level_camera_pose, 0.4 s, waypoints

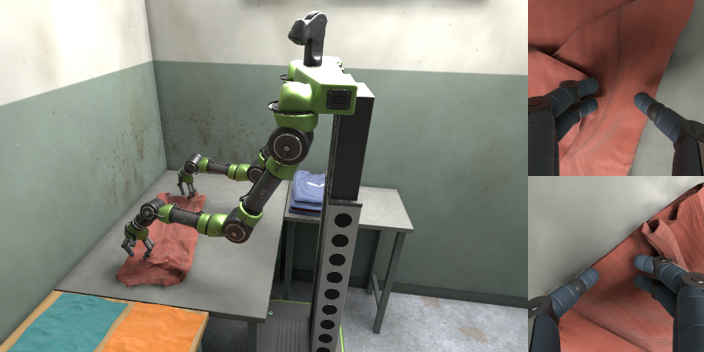R -410 907 1533, -6 100 5, 81 8 -57, 36, tips 0 -27 145, 12 26 146, -12 26 146. L -498 895 1030, -9 100 1, -100 -9 -3, 37, tips 0 28 145, 12 -26 147, -12 -27 146. Base. Camera 1760, 1 46 89, 100 -2 0
R397727633494600505581508443036t500500500i500500500m500500500 L376724508491600501400491497037t500500500i500500500m500500500 B500500500

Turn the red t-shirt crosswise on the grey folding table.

R393726633492600505581509443036 L371723507487599501401487496038
